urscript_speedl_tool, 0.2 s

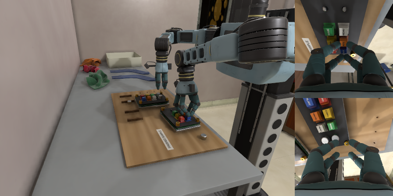R 75 312 902, 0 100 0, -7 0 100, 22, tips 18 -19 131, 19 19 132, -19 19 131, -19 -19 131. L 165 336 633, 7 98 -21, 94 0 34, 12, tips 18 13 131, 19 -15 131, -19 -6 130, -19 7 130. Base. Camera 403, 0 39 92, 100 0 0

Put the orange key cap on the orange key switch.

speedl(in_tool([0.000, 0.000, 0.000, 0.00, 0.00, 0.00]), a=5) # right
rq_move(203) # right
set_thumb([0.000, 0.000, 0.000]) # right
set_index([0.000, 0.000, 0.000]) # right
set_middle([0.000, 0.000, 0.000]) # right
set_ring([0.000, 0.000, 0.000]) # right
speedl(in_tool([0.000, 0.000, 0.000, 0.00, 0.00, 0.00]), a=5) # left
rq_move(227) # left
set_thumb([0.000, 0.019, 0.006]) # left
set_index([0.000, -0.035, 0.009]) # left
set_middle([0.000, -0.022, 0.007]) # left
set_ring([0.000, 0.021, 0.009]) # left
set_base([0.000, 0.000, 0.00])
